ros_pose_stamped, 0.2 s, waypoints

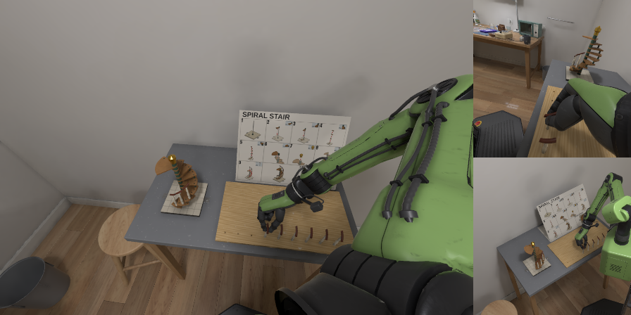R 303 -249 80, -29 26 -92, 68 73 -1, 0, tips 15 37 124, 16 53 126, 7 44 70, -10 40 61. Base. Head -29 46. Camera 121 -39 671, 61 -33 -72, -48 -88 0
pose: {position: {x: 0.3025, y: -0.2491, z: 0.0804}, orientation: {x: -0.360, y: -0.911, z: -0.069, w: 0.189}}
gripper: {position: 0.0000}
thumb: {thumb_x: 0.0151, thumb_y: 0.0373, thumb_z: 0.1243}
index: {index_x: 0.0163, index_y: 0.0533, index_z: 0.1255}
middle: {middle_x: 0.0066, middle_y: 0.0436, middle_z: 0.0696}
ring: {ring_x: -0.0096, ring_y: 0.0404, ring_z: 0.0614}
base: {forward: 0.0000, left: 0.0000, turn_left: 0.000}
head: {pan: -0.499, tilt: 0.801}

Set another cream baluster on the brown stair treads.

pose: {position: {x: 0.3025, y: -0.2493, z: 0.0823}, orientation: {x: -0.360, y: -0.911, z: -0.069, w: 0.189}}
thumb: {thumb_x: 0.0160, thumb_y: 0.0440, thumb_z: 0.1225}
index: {index_x: 0.0174, index_y: 0.0462, index_z: 0.1231}
middle: {middle_x: 0.0066, middle_y: 0.0436, middle_z: 0.0666}
ring: {ring_x: -0.0096, ring_y: 0.0414, ring_z: 0.0584}
